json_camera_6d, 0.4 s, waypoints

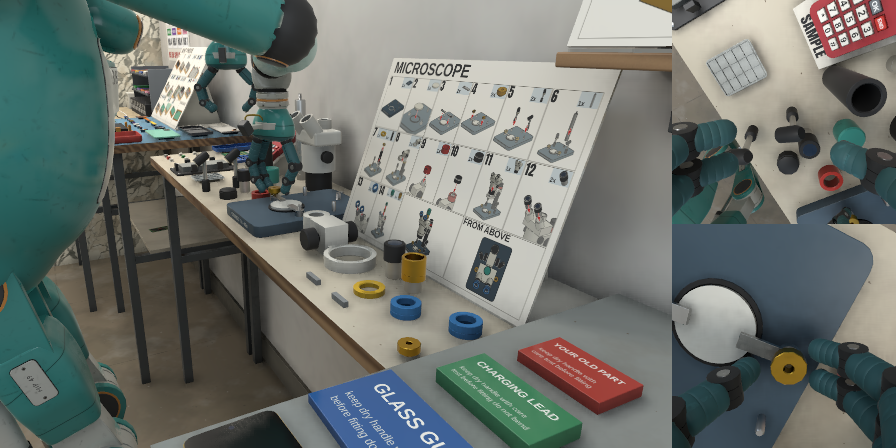R -118 -76 1046, 0 95 30, -82 -17 54, 32, tips 0 -25 146, 12 24 147, -12 25 147. L -240 -258 1213, 0 95 31, 100 1 -2, 57, tips 0 38 136, 12 -37 137, -12 -37 137. Base. Camera 305, 0 -95 -31
{"right": {"position": [-0.118, -0.076, 1.046], "rotation": [-0.571, 0.245, -0.784, -0.821, -0.174, 0.543], "gripper": 0.032, "thumb": [0.000, -0.025, 0.146], "index": [0.012, 0.024, 0.147], "middle": [-0.012, 0.025, 0.147]}, "left": {"position": [-0.240, -0.258, 1.213], "rotation": [0.020, -0.312, 0.950, 1.000, 0.007, -0.019], "gripper": 0.057, "thumb": [0.000, 0.038, 0.136], "index": [0.012, -0.037, 0.137], "middle": [-0.012, -0.037, 0.137]}, "base": [0.000, 0.000, 0.000]}

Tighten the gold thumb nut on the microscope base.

{"right": {"position": [-0.117, -0.077, 1.049], "rotation": [0.298, 0.286, -0.911, -0.955, 0.089, -0.284], "gripper": 0.032, "thumb": [0.000, -0.026, 0.145], "index": [0.012, 0.024, 0.147], "middle": [-0.012, 0.024, 0.147]}, "left": {"position": [-0.240, -0.258, 1.213], "rotation": [0.020, -0.312, 0.950, 1.000, 0.007, -0.019], "gripper": 0.058, "thumb": [0.000, 0.038, 0.135], "index": [0.012, -0.037, 0.137], "middle": [-0.012, -0.037, 0.137]}, "base": [0.000, 0.000, 0.000]}
